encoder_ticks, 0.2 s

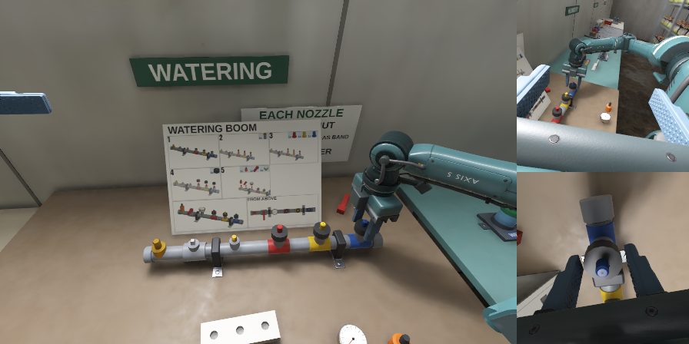R joints 60 72 -68 108 -101 87 132, 408 -368 100, -1 -1 -100, -99 14 0, 47. L joints 43 28 5 116 -59 88 -23, 362 141 449, -8 -99 -7, -100 8 0, 110. Torso joints 456. Base. Camera 113 -24 548, 77 -22 -60, -28 -96 0
2727,2868,1279,3276,901,3038,3552,47,2532,2370,2109,3363,1372,3048,1789,110,456,0,0,2048

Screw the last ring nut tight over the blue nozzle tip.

2726,2873,1278,3278,904,3030,3249,47,2532,2371,2109,3363,1372,3048,1789,110,456,0,0,2048
